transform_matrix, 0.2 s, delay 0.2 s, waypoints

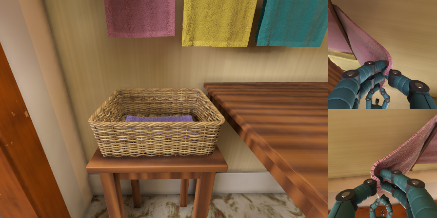R 673 -7 1308, 75 66 -5, -5 -2 -100, 0, tips 0 -7 145, 12 5 147, -12 5 147. L 666 189 1314, 76 -64 -12, 16 1 99, 0, tips 0 7 145, 12 -3 148, -12 -3 147. Base. Head 0 24. Camera 190 0 956, 91 0 -41, 0 -100 0
right matrix: 0.660 -0.054 0.749 0.673 -0.751 -0.020 0.660 -0.007 -0.021 -0.998 -0.054 1.308; gripper: 0.000; thumb: 0.000 -0.007 0.145; index: 0.012 0.005 0.147; middle: -0.012 0.005 0.147
left matrix: 0.626 0.160 0.763 0.666 0.772 0.006 -0.635 0.189 -0.106 0.987 -0.120 1.314; gripper: 0.000; thumb: 0.000 0.007 0.145; index: 0.012 -0.003 0.148; middle: -0.012 -0.003 0.147
base: 0.000 0.000 0.000
head: 0.002 0.419

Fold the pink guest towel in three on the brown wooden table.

right matrix: 0.666 -0.096 0.740 0.669 -0.744 -0.018 0.668 -0.008 -0.051 -0.995 -0.084 1.353; thumb: 0.000 0.019 0.130; index: 0.012 -0.017 0.136; middle: -0.012 -0.014 0.137
left matrix: 0.632 0.094 0.769 0.663 0.773 0.004 -0.635 0.188 -0.063 0.996 -0.070 1.358; thumb: 0.000 -0.019 0.130; index: 0.012 0.020 0.135; middle: -0.012 0.016 0.136
